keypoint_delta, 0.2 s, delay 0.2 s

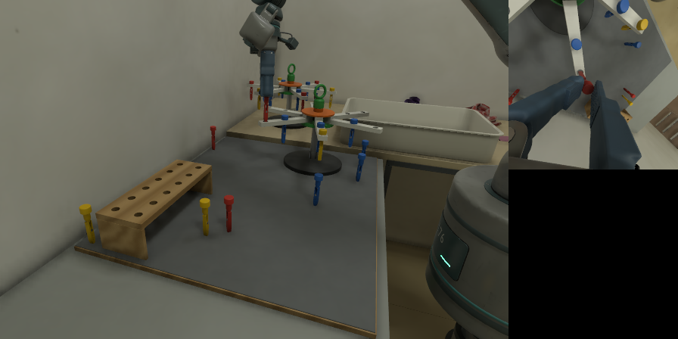R 37 164 860, 1 95 -31, 4 -31 -95, 17. Base. Camera 409, 1 41 91, 100 -3 0

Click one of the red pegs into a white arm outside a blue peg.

R501539499500496492499502509 B500500500
